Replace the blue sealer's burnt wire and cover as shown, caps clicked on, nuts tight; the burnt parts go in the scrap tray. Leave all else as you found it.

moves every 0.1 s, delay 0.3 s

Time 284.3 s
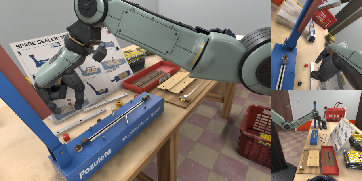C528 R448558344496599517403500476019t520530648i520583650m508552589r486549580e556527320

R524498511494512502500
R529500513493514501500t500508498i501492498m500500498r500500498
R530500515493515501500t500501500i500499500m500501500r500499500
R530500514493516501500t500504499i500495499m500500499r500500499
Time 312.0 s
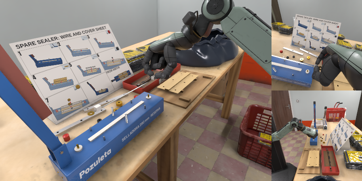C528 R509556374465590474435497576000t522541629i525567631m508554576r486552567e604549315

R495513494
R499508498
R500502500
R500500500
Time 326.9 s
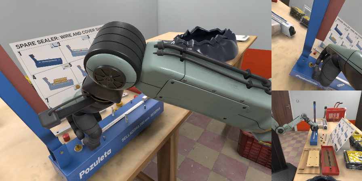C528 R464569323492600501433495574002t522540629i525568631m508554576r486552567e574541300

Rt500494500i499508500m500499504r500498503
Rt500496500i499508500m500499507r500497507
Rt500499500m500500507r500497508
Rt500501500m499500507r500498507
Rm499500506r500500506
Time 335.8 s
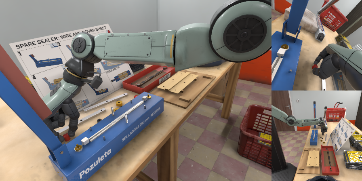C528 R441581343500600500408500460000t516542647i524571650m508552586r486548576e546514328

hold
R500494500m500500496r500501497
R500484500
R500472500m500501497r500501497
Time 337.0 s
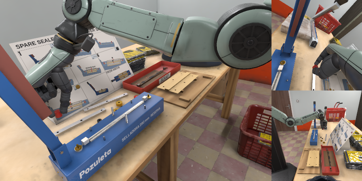C528 R442557341499600500406499467002t518542648i521571650m508554575r486551567e548516326

R512500486500517500500
R512500486500518500500
R512500486500518500500t509535485
R512500485500517500500
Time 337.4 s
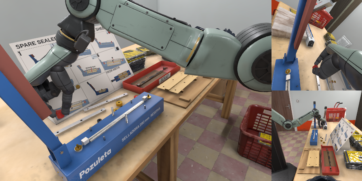C528 R447555336499600500400499490002t518542648i521571650m508554575r486551567e554524320

R512500486500517499500
R512500486500517499500
R512500486500517499500
R512500485500518499500t503534485
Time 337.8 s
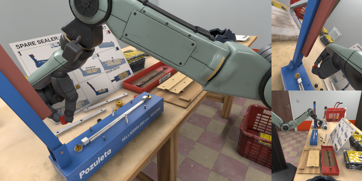C528 R452555329499600500402499518002t522542648i521571650m508554575r486551567e560531312

R512501485500518500500
R511502487501515500500
R509504490501512499500
R506509493500509499500
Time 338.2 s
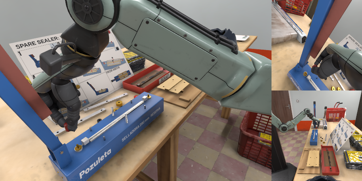C528 R457555323499600499410500544002t524542648i521571650m508554575r486551567e564535306

R503513496500505499500t501534484
R501512498
hold
hold
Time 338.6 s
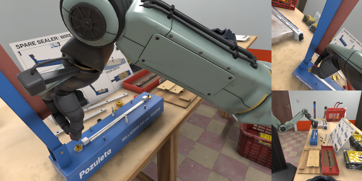C528 R461558319499600500419500559002t524542648i521571650m508554575r486551567e566536301

hold
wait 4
R500504500
R500507500
R500507500
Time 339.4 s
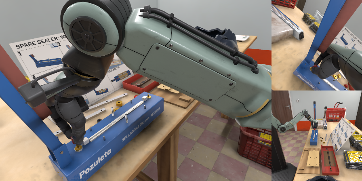C528 R461560319500600500419500559002t522542648i521571650m508554575r486551567e567537301

R500505501t501534485i507465483
R500503500
hold
hold
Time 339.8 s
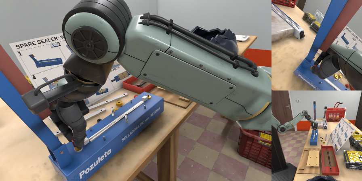C528 R461563319500600500419500559002t522542648i521571650m508554575r486551567e567537300

Rt502528489i505471487
Rt502520492i504478491m500501498r500501498
R501503501t502514495i502484494m500501499r500501499
R500505501
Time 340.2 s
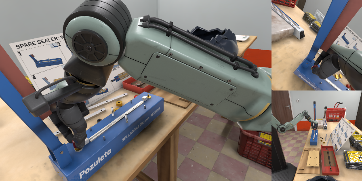C528 R461563318500600500419500559002t520542648i521571650m508554575r486551567e568537300

R501506500t504517495i502483494m500500501r500500501
R501506500t504522493i503479492
R501506501t504525491i503476490m500499501
R501507501t504529489i504473488
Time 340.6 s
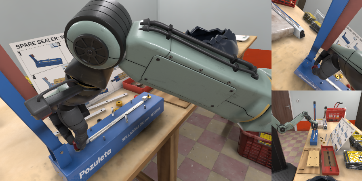C528 R460564319500600500419500559003t519540648i522571650m508555574r486552566e568538300

R501508501t505532487i506469486
R501509501t505535485i507467484
hold
R501507501
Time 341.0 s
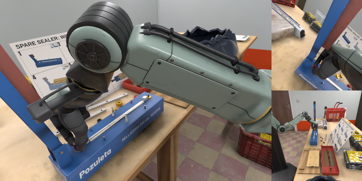C528 R460565318499600500419499559002t520541648i521571649m508554575r486552567e568538300

R501504501
R501501501
R501499501
R501497501
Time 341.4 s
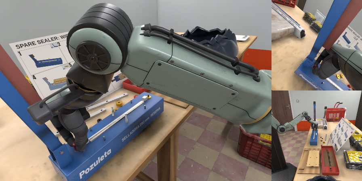C528 R460566318499600500419499559002t520541648i521570649m508554575r486552567e569538300

R501496501
R501496501
R501496501
hold
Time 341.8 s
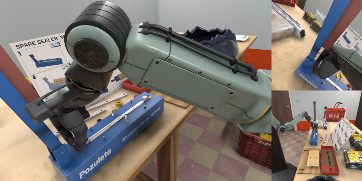C528 R460565318500600500419500559002t520541648i521571649m508554575r486552567e568538300

hold
R501498501t502518494i503482494
R501499501t500501500i500499500
Rt500499500i500501500
hold
R501500501t500500499i500500499
Rt500500499
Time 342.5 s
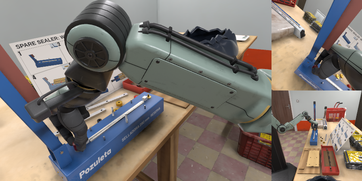C528 R460565318500600500419500559004t520540649i521572650m508554575r486552567e568538300

Rt499495500i499504500m500500501r500500501
Rt500492500i499508500m500500502r500498505
Rt500493500i499508500m500499508r500496508
Rt500497500i500503500m500497508r500497508
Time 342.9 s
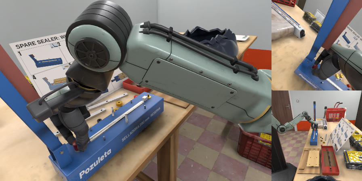C528 R461565319500600500419500559007t520538648i521574650m508554575r486552567e568538300

R500498500m500499508r500499507
R501491501m500501505r500500505
R502483505m500502504
R505481513500499500500m500500503
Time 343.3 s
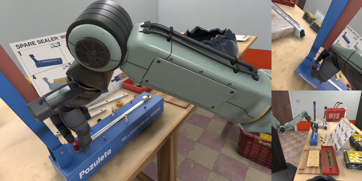C528 R461565319500600500419500559016t520531648i520581650m508551583r486548575e568538300

R510483523500497500500m500500502
R515490535500495500500m500500502
R518497544499494500500
R520500547499494499500
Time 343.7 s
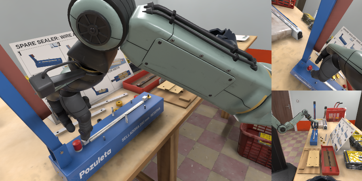C528 R462558323500600500418500558016t520531648i521581650m508552588r486549579e567537302

R520500547500495500500
R520500547501495500500
R520500547501494500500
R520499547500494500500
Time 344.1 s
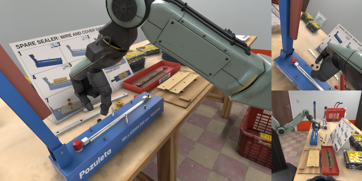C528 R471556342500600499414500550016t520531648i521581650m508553590r486549579e572539310

R520500547500494500500
R520500547500494500500
R520500546500495500500
R520501546500495500500
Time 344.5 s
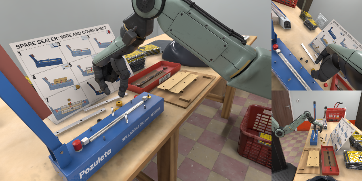C528 R480556362500600500409500542016t520532648i521581650m508553590r486549579e577540318

R519503545500495500500
R516508538500496499500
R512515529501496500500
R508523519
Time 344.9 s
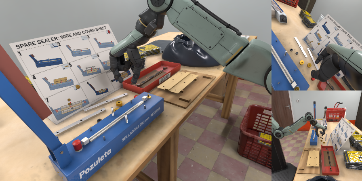C528 R489557383499600500406500534016t520532648i521581650m508553590r486549579e580538328

R506528511500499500500
R503527504
R501522501
R500512500
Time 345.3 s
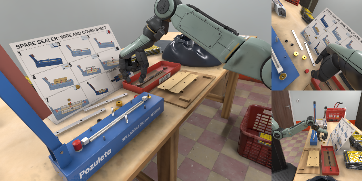C528 R494565394500600500404500529016t520532648i521581650m508553590r486549579e582537334

hold
hold
hold
hold
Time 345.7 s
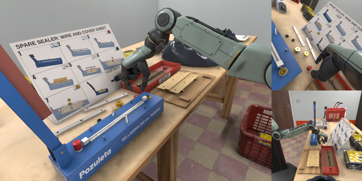C528 R495573395500600499404500529016t520532648i521581650m508553590r486549579e584539333

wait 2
R499506496
R498512492
R499514493
R499513496501500500500
R500512498
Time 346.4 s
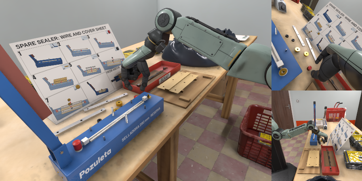C528 R494573394500600500404500529016t520532648i521581650m508553590r486549579e584539332

R500511499
R500507500
hold
hold
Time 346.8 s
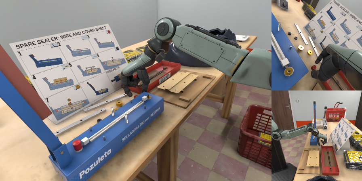C528 R494579392500600500404500529016t520532648i521581650m508553590r486549579e585540330

hold
Rt500502500i500498500
Rt500504500i500497500
Ri500497500
Rt500503500i500497500
Rt499503500i500497500
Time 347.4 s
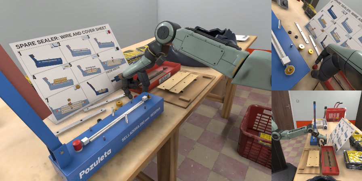C528 R494581392500600500404500529016t520532648i521580650m508553590r486549579e586540330

Ri500496500
Rt499503500i500496500
Rt500503500i500496500
Rt500503500i500496500
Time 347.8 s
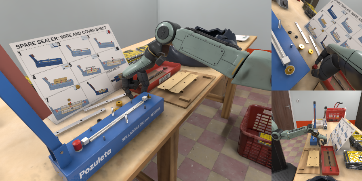C528 R494581392500600500404500529009t520536648i521576650m508553590r486549579e586540330

Rt501504499i501495499
Rt502518494i503482493m500500497r500500497
Rt504531487i506470486m500499496
Rt504534485i506467484r500500496
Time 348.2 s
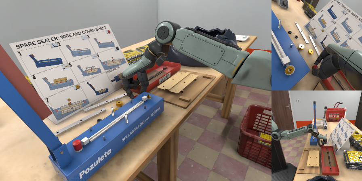C528 R494581392500600500404500529005t519539649i521573650m508553590r486549579e586540330

Rt505535485m500500496r500500497
Rt505534485i507467484m500500496r500500497
Rm500500496r500501497
Rm500500496r500501497
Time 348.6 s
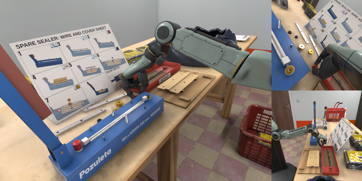C528 R494581392500600500404500529001t519541648i522571649m508552586r486549576e586540330

R500494500
R500483500t507534485m500500496r500501497
R500471500
R500461499m500501497r500501497
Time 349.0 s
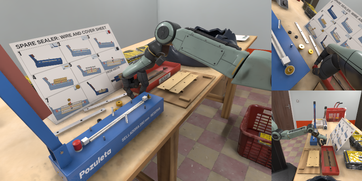C528 R494581392500600500404500529001t518541648i521571649m508552581r486550572e586540330

R501458498500501500500
R503462495499503499500
R506471490499507499500
R508480484500511500500
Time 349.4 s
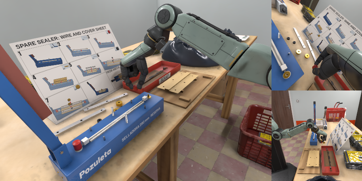C528 R494567392499600501404499530002t518541648i521571649m508553577r486551569e584539331

R511489479500514500500
R513496475500516499500
R515499473500517499500
R514500472500518500500
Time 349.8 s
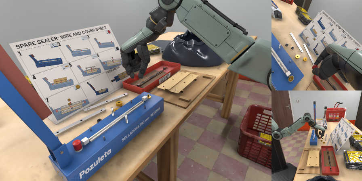C528 R497556386499600500409499542002t518541648i521571649m508554576r486551568e583540330

R513502475499516500500
R510505481499513499500
R507510487500508499500
R504515493500504499500t508534485m500501499r500501499
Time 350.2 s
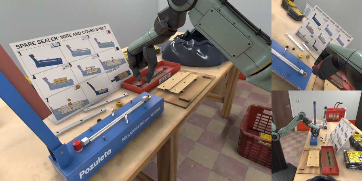C528 R503555374499600500423499564002t518541648i521571649m508554576r486551568e589544319

R501513497
R500506499
hold
hold
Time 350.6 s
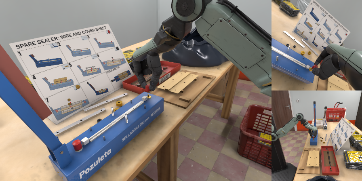C528 R505560370500600500431500572002t519541648i521571649m508554576r486551567e593547314

hold
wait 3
R500503500500501500500
R499506499
R499506499
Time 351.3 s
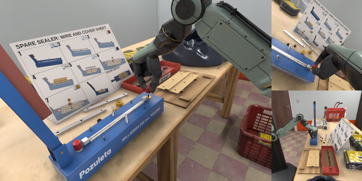C528 R505561369500600500431500572003t519541648i521571649m508555576r486552567e593547313

R500505500
hold
hold
hold
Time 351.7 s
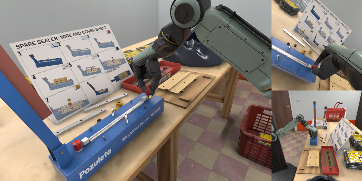C528 R505563369500600500431500573003t519541648i521571649m508555576r486552567e594547313

R500503500
R500506500
R501506500
R500505500
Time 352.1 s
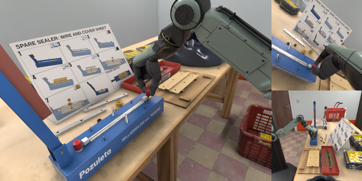C528 R505563369500600500431500573003t519541648i521571649m508555576r486552567e594547313

R500506500
R500507500
R500509500
R500509500
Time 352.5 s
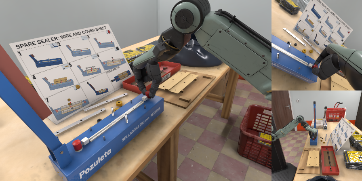C528 R505565369500600500431500573002t520541648i521571649m508555576r486552567e595548312

hold
hold
R500505500
R500501500
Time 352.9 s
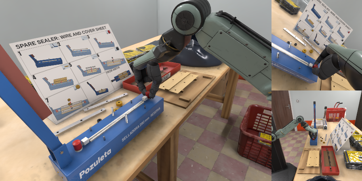C528 R505566369499600501431499573002t519541648i521570649m508555576r486552567e596548312

R500499500
R500498500
R500497500
R500497500
hold
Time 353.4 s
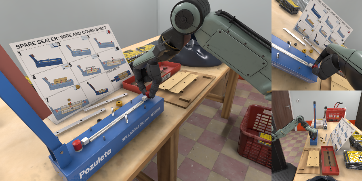C528 R505565369500600500431500573003t520541648i521571649m508555576r486552567e595548312

hold
R500498500t503518494i503483494
R500499499t499500500i500499500
Rt500499500i500501500
R500500500
Rt501500499i500500499
Rt501500500
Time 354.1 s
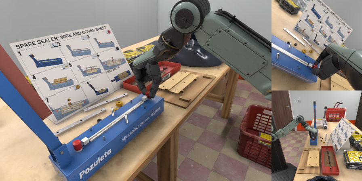C528 R505565369500600500431500573005t519539648i521572650m508555576r486552567e595548312

Rt500496500i499504500m500500501r500500501
Rt500492500i499508500m500501504r500498506
Rt500493500i499508500m500498508
Rt500497500i499504500m499498510r500499506
R501498500m499499505r500499506
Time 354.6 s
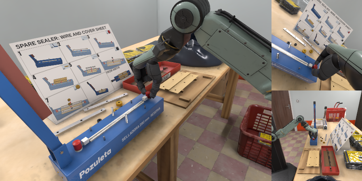C528 R505565369500600500431500573010t520536648i521575649m508555576r486552568e595548312

R501490500m500501504r500499506
R500480500m500500503
R500473500500498500500m500500503
R500470500500496500500m500500502r500500501
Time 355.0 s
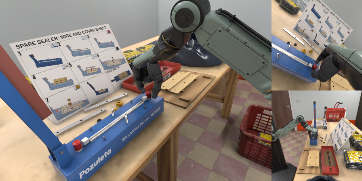C528 R505564369500600500431500573017t520531648i520582650m508553585r486549576e595548312

R500477500500494499500m500500502
R500486500500494499500t500500501
R500494500
hold
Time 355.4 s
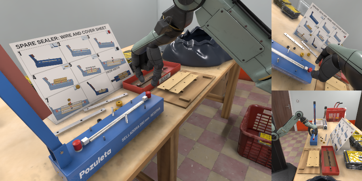C528 R505552369500600501428499570017t520531648i520581650m508553588r486549579e591546315

hold
hold
R500500500500499500500t500499500i500502501m500500501
Rt500490502i500513503m499501514r500498506
Rt500474502i500527502m498512537r499501529
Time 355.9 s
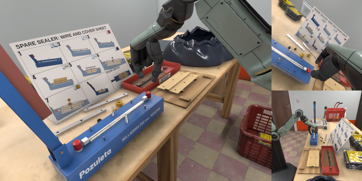C528 R505550369500600500425500567016t519531649i520581650m508552589r486549580e589545317

Rt500463499i503531500m496546554r498533559
Rt500467496i503526497m498569543r498566558
Ri507518497m499559521r499566533
Rt500491498m501528502r500541506
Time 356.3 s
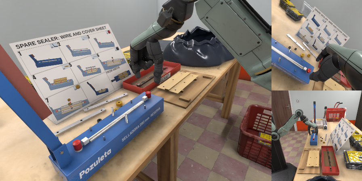C528 R505550369500600500425500566046t519514651i520602653m507557617r486546600e589545317

Rm500510499r500522498
hold
hold
R506502508499500501500t500502501i500498501m500498501r500499500
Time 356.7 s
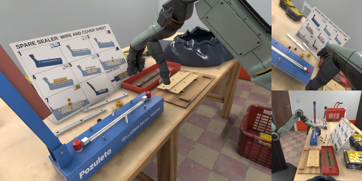C528 R505550369500600500425500566115t519487647i527625649m505622650r484617647e589545317

R513504517
R521507526499500502500m500498500
R526509532499500502500
R529510536498500502500
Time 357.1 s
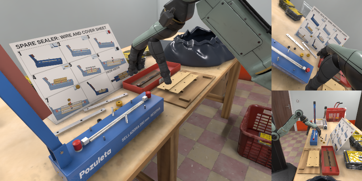C528 R507551372500600500425500566115t519488648i528624649m505625650r484625646e590545317

R530511539498500502500
R531511540499501502500
R531511539499501502500
R531511539499500502500
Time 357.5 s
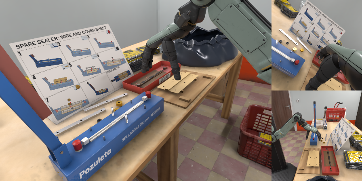C528 R519555386497600497425499566114t519489648i527622650m505623650r484624646e596546320

R530511539499500502500
R527511535
R523513530500501501500
R515515518500500501500
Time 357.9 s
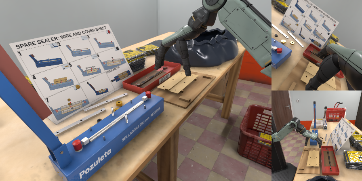C528 R532560403493600495425498566114t519489648i527622650m505623650r484624646e601546325

R507515508500500501500
R502510502
hold
hold
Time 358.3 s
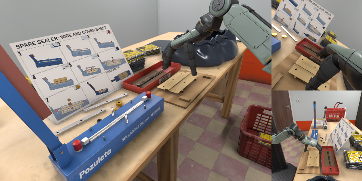C528 R541566414491599494425497566114t519489648i527622650m505623650r484624646e605545330

hold
hold
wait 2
R500508500
R500515500
